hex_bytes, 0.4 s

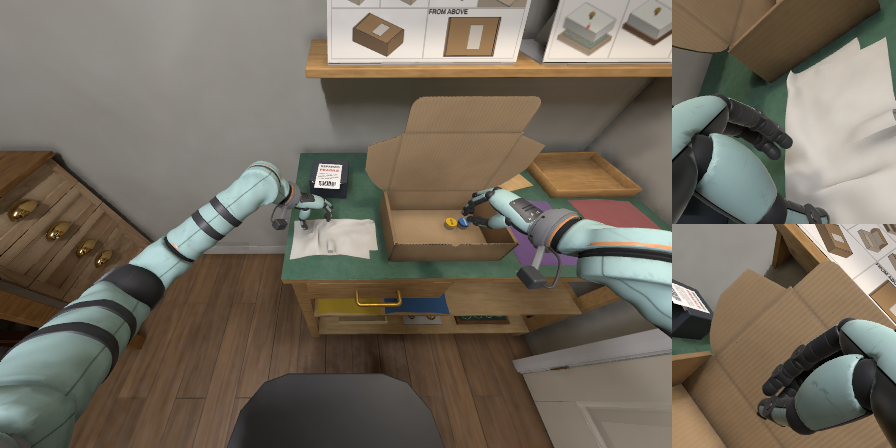R 263 334 284, -17 87 47, -31 -50 81, 2, tips 13 32 105, 18 47 105, 3 47 105. L -53 480 384, 4 100 2, -89 4 -45, 52, tips 13 -7 105, 18 -72 105, 3 -72 105. Base. Head 0 43. Camera 536, 0 79 62, 100 0 0

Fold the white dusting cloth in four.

800800800800800800FBA80080080080080080080080080079189578A7F38006356188008028008008038007FF80D7FE800800800800800
